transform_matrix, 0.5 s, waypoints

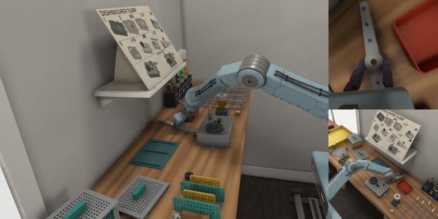R 771 -186 18, 53 -25 -81, -42 -91 1, 39. Camera 408 931 572, 34 -86 -37, -94 -33 -9
matrix: 0.740 -0.416 0.528 0.771 -0.336 -0.909 -0.246 -0.186 0.582 0.005 -0.813 0.018; gripper: 0.039

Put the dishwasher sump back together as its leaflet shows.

matrix: 0.574 -0.732 0.368 0.737 -0.595 -0.681 -0.426 -0.190 0.563 0.025 -0.826 0.094; gripper: 0.033
